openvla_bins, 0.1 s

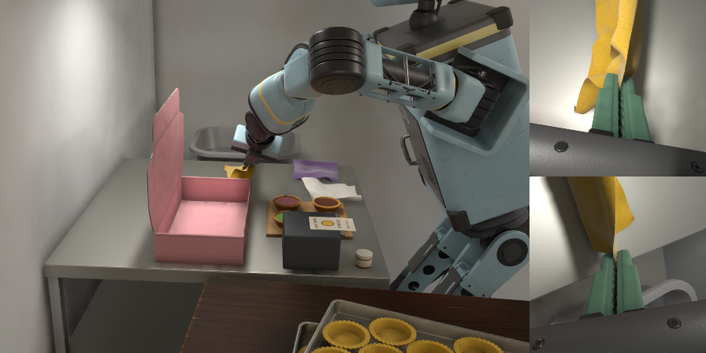R -27 -116 1715, -57 82 11, -82 -55 -18, 2. L -37 -37 1504, -19 42 89, 96 28 7, 2. Base. Camera 580, 3 -94 -35

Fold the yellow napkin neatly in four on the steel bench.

129 128 128 128 128 128 0 129 129 128 131 126 135 0 128 128 128
